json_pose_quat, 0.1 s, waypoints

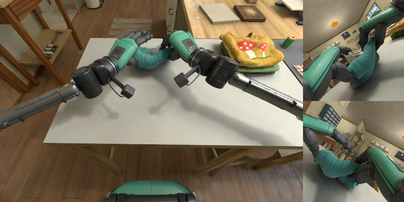R 573 -43 932, 57 42 -70, 62 34 71, 4, tips 14 33 125, 22 51 126, 7 53 127, -13 48 122, -28 84 110. L 559 32 922, 62 -39 -68, -58 35 -73, 91, tips 9 -14 127, 23 -119 118, 3 -121 124, -15 -115 119, -32 -107 101. Base. Head 0 46. Camera 153 0 1240, 56 0 -83, 0 -100 0
{"right": {"position": [0.573, -0.043, 0.932], "rotation": [0.160, 0.454, 0.804, 0.350], "gripper": 0.004, "thumb": [0.014, 0.033, 0.125], "index": [0.022, 0.051, 0.126], "middle": [0.007, 0.053, 0.127], "ring": [-0.013, 0.048, 0.122], "little": [-0.028, 0.084, 0.110]}, "left": {"position": [0.559, 0.032, 0.922], "rotation": [0.190, -0.448, 0.801, -0.349], "gripper": 0.091, "thumb": [0.009, -0.014, 0.127], "index": [0.023, -0.119, 0.118], "middle": [0.003, -0.121, 0.124], "ring": [-0.015, -0.115, 0.119], "little": [-0.032, -0.107, 0.101]}, "base": [0.000, 0.000, 0.000], "head": [-0.001, 0.801]}

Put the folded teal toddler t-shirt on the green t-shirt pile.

{"right": {"rotation": [0.156, 0.455, 0.804, 0.349], "gripper": 0.000, "thumb": [0.021, 0.079, 0.100], "index": [0.018, 0.024, 0.111], "middle": [0.005, 0.037, 0.119], "ring": [-0.012, 0.048, 0.122], "little": [-0.028, 0.085, 0.110]}, "left": {"position": [0.559, 0.033, 0.922], "rotation": [0.193, -0.455, 0.797, -0.348], "gripper": 0.076, "index": [0.023, -0.102, 0.125], "middle": [0.003, -0.102, 0.129], "ring": [-0.015, -0.097, 0.124], "little": [-0.029, -0.093, 0.108]}, "base": [-0.001, -0.001, 0.000], "head": [0.011, 0.800]}
